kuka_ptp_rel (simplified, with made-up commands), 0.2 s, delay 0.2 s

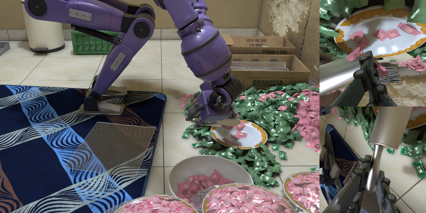R joints 57 70 -63 51 137 -65 -53, 413 -426 147, -26 59 -76, 16 -75 -64, 19. L joints 96 -2 -121 38 -30 -20 -44, 554 -317 109, 40 -64 -66, 77 62 -14, 0. Torso joints 20. Camera 276 -1444 745, 0 88 -47, 100 0 0

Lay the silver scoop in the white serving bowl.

R: PTP_REL {A1 -0.75, A2 0.48, A3 0.28, A4 0.59, A5 0.20, A6 0.22, A7 -0.32}
R: GRIP(0.0)
L: PTP_REL {A1 -1.62, A2 -1.24, A3 2.03, A4 -4.65, A5 -6.34, A6 2.71, A7 3.90}
